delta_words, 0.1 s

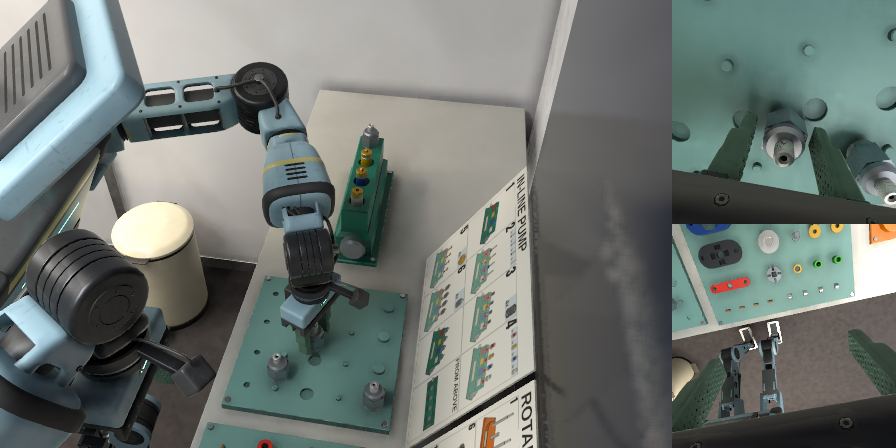R -198 604 346, 0 100 0, -17 0 -99, 110. L -47 952 716, 1 100 0, -55 1 -84, 48. Base. Camera 982, -1 69 72, 100 1 0

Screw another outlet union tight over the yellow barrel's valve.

R right 0 L right 0 close 40 B500500500
